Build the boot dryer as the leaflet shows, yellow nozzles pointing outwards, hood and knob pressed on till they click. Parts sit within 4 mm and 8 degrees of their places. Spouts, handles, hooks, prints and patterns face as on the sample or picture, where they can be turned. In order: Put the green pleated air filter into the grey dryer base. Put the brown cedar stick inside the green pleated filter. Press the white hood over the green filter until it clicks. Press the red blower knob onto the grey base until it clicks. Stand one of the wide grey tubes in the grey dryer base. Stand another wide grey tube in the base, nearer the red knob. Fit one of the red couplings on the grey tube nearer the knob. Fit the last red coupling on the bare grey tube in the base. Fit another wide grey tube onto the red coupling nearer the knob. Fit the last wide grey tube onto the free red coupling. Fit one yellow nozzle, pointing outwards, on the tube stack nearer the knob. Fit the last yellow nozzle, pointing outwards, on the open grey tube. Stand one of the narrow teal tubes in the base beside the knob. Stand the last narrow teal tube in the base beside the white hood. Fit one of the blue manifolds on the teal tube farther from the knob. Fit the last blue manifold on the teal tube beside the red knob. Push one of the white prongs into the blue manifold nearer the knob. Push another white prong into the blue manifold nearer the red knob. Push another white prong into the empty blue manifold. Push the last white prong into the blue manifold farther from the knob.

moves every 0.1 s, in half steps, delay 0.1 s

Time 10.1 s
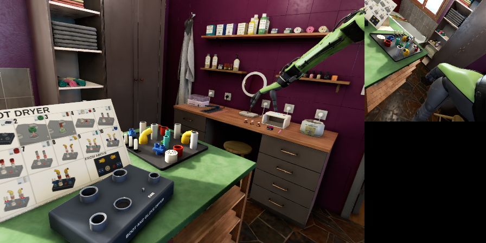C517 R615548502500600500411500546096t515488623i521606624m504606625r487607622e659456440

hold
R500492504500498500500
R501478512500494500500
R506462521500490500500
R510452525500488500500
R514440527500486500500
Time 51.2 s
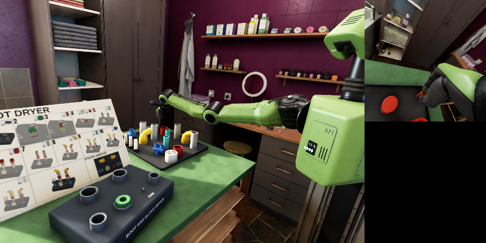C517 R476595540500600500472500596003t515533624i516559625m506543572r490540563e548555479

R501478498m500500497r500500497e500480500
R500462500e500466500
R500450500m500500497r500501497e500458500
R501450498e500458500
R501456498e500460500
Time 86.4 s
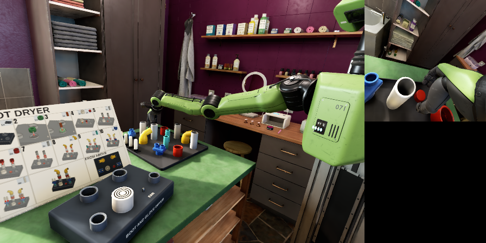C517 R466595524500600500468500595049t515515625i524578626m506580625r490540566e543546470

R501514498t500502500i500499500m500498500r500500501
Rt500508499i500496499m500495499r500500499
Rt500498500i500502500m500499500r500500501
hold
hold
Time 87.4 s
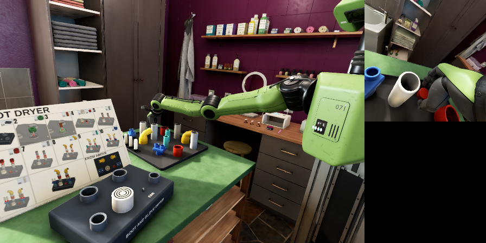C517 R466599524500600500467500594034t515522624i523571625m506572625r490540566e542546469

Rt500503500m500496500
Rt500503500i500496500m500496500
Rt500503500i500496500m500496500
Rt499503500m500496500
Rt499499500i500501500m500496500
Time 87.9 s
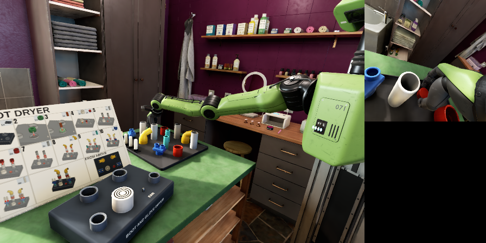C517 R466598524500600500467500594025t516525624i524566625m506566625r490540566e542546469

Rt500506499i500498500m500498500r500500499
Rt502518495i499492498m500494497r500500497
R500496500t502520495m500494497
R500478500500502500500t501514496i499494498r500500497
R500454500500504500500t501516496i499492498m500492497r500500497
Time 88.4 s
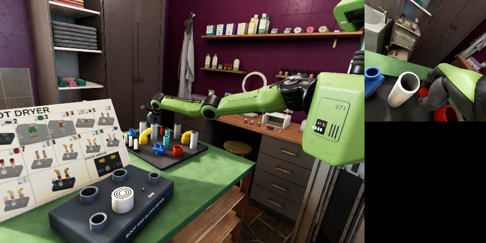C517 R466598524500600500467500594022t515528624i524565625m506566625r490540564e542546469

R500432500t502519494i499490497m500490496
R498420495t502520494r500500497
R493414479500496500500t502522493i498488497m500488496r500501497
R486416460501490498500
R480430437499484497500t502523492i498488496r500501497
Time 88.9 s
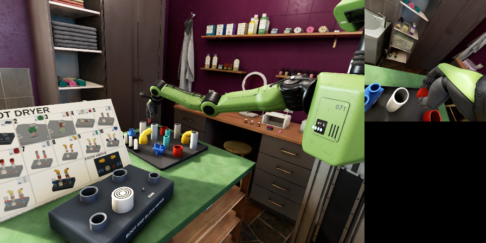C517 R465579521500600500467500594022t515528624i524564625m506565625r490541559e542543471

R476450417499480497500t502524492m499488495
R476466404501478498500t503526491i498487496m499487495r500501498
R479478398501478498500
R482484395499476497500t503529489i497486495m500486494r500501499
R485486395499476497500t503530489i497485495
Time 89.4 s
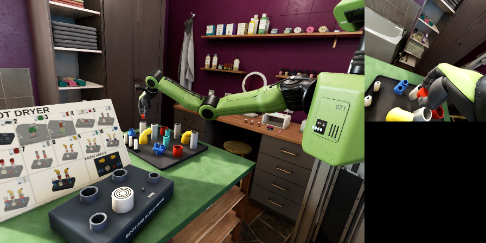C517 R459568498502600501450500586021t516528624i524564625m506565625r490542556e540546466

R489488395499474497500
R494490394500474500500
R497492394500472500500
R501492394498472499500
R504494393498472499500
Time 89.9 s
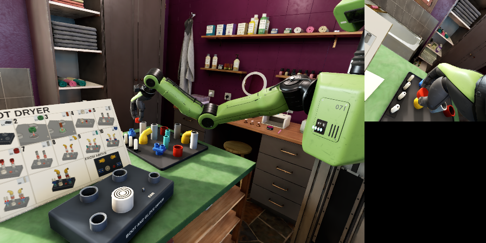C517 R457565470502600502430500572021t516528624i524564625m507565625r490543556e538553456

R507496394500470500500
R510498393500468500500
R514498393498468499500
R516500394498468499500
R519502393498466499500
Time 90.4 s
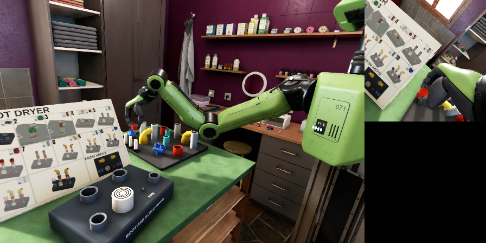C517 R460565443502600502413501550021t516528624i524564625m507565625r490543556e537560445

R521504394500466500500m499485493
R524504396498464499500
R528506398498466499500
R528506398497466501500
R529508401497464501500
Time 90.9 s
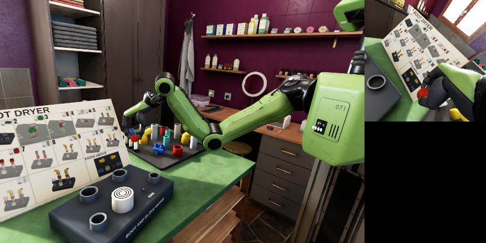C517 R466566416501600502402501520021t516528624i524564625m506564625r490543556e539567430

R531510401498464499500
R533514405498464499500
R532514407498464499500
R534514408497466501500
R535516410497466501500
